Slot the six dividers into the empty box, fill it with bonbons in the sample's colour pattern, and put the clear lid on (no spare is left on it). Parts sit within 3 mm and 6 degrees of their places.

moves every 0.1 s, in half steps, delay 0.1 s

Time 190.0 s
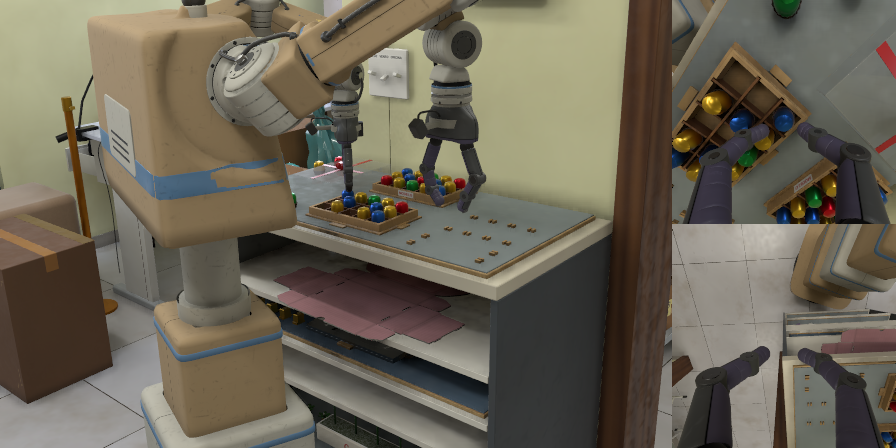C519 R541591541500600500434500575030t500476646i500523646e539503490 L503617674501600500497500600031t500523646i500476646e455525691

L491476589502496480500e436492533
L489490606502494477500e424506537
L486496614503494476500e425516535
L487498612503496476500e429518528
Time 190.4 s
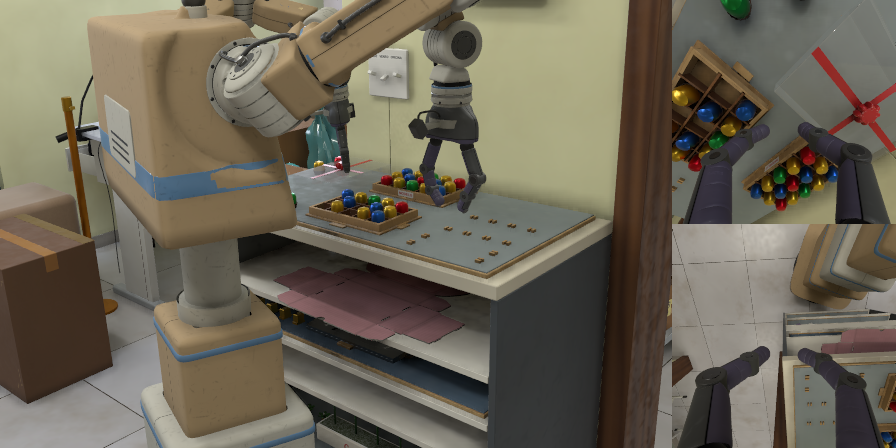C519 R541591541500600500434500575030t500476646i500523646e538503489 L502613693514599501494500600031t500524646i500476646e439525698

L489500614502494475500
L489500611502494475500
L487500612505494475500
L489498611505494475500
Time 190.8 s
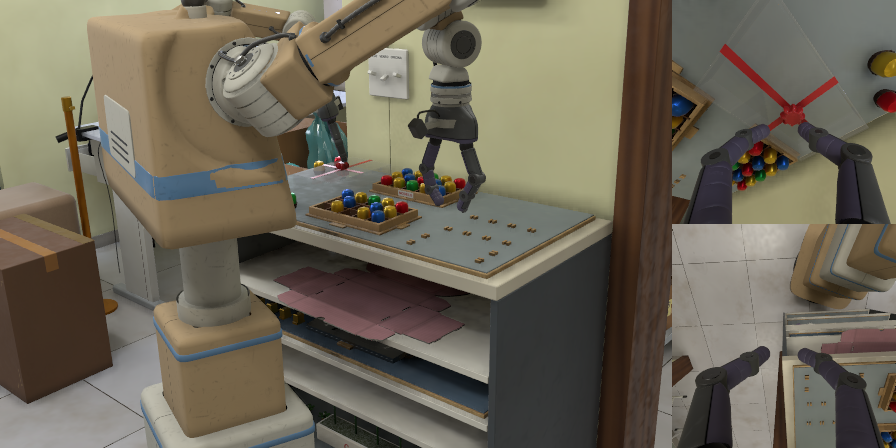C519 R541591541500600500434500575030t500476646i500523646e539503490 L500613716531595503490500600031t500524646i500476646e426530702

L489500611504494473500
L492502609503494476500
L492506606503494476500
L494512583505496481500
